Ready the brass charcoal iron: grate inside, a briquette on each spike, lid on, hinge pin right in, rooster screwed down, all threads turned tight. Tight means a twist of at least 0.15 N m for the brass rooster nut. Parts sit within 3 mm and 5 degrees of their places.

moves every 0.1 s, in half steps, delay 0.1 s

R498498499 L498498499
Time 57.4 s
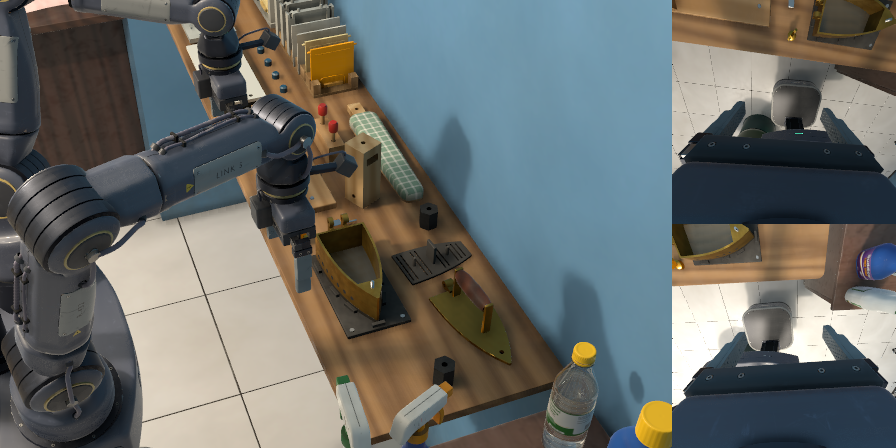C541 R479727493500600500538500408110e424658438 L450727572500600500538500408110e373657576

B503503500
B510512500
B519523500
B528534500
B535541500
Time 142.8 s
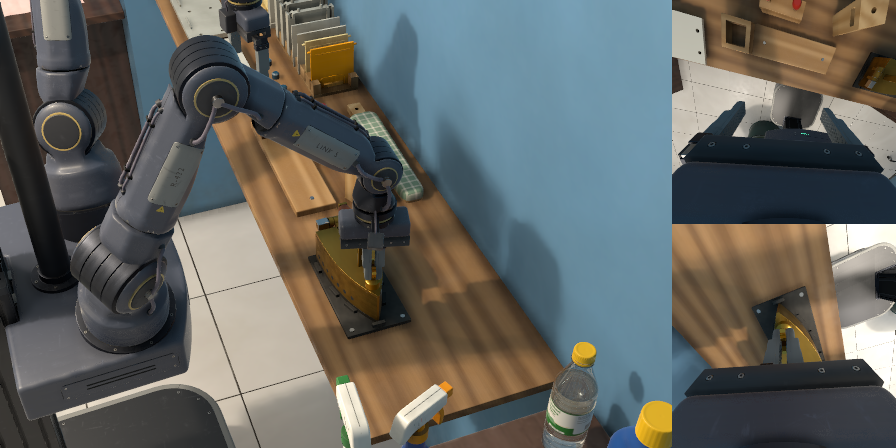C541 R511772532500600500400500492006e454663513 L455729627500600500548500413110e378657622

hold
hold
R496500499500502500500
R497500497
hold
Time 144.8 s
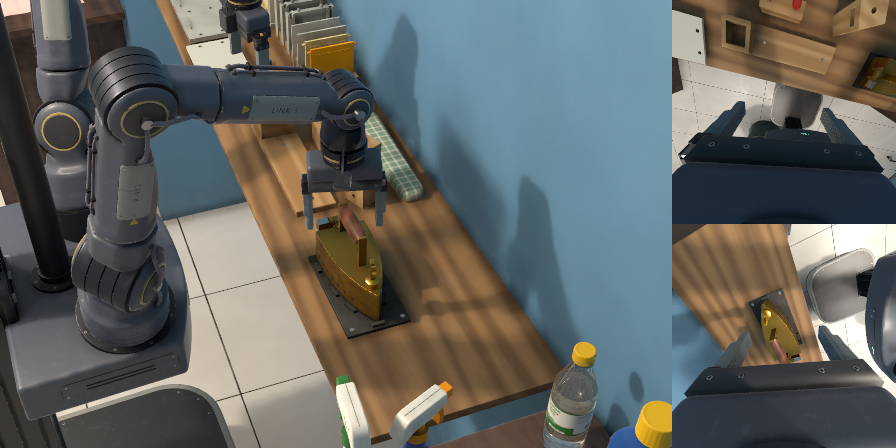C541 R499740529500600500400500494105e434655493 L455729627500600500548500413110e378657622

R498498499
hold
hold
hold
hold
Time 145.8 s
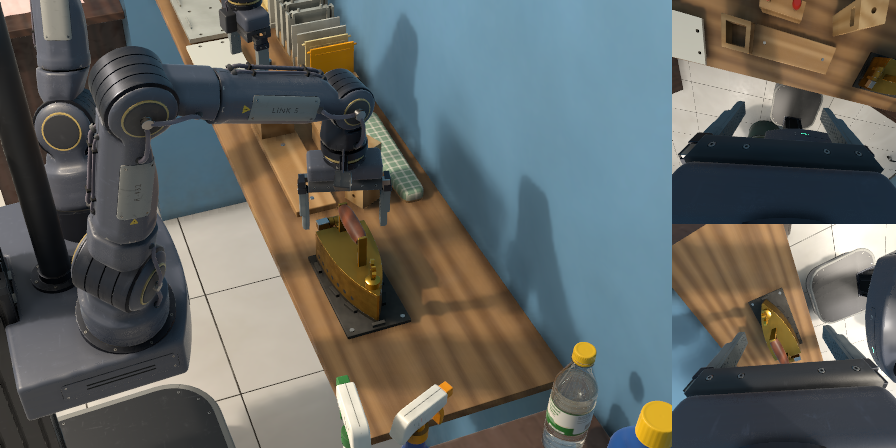C541 R499740529500600500400500494110e434655493 L455729627500600500548500413110e378657622

done
